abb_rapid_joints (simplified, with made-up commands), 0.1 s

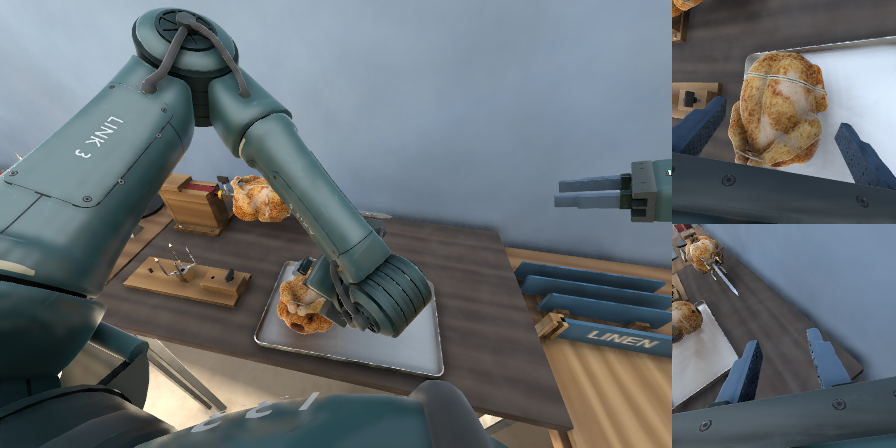R joints 54 42 -25 79 -77 79 -50, 581 -217 224, 30 83 -46, 94 -34 0, 45. L joints 111 11 -119 130 -100 97 111, 344 130 99, 41 49 -77, 3 -85 -53, 108. Torso joints 392. Base. Camera 108 28 477, 70 25 -67, 34 -94 0
T_ROB_R: MoveAbsJ [53.8,42.2,-25.4,79.0,-77.0,78.7,-50.2], v10, fine, tool0;
T_ROB_R: g_MoveTo 45.4;
T_ROB_L: MoveAbsJ [110.8,10.8,-119.1,129.7,-99.5,96.7,110.8], v10, fine, tool0;
T_ROB_L: g_MoveTo 108.1;
Set_torso [391.9];
Set_base [0.0,0.0,0.0];

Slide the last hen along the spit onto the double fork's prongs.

T_ROB_L: MoveAbsJ [109.5,12.2,-121.9,129.4,-102.9,95.3,110.2], v150, fine, tool0;
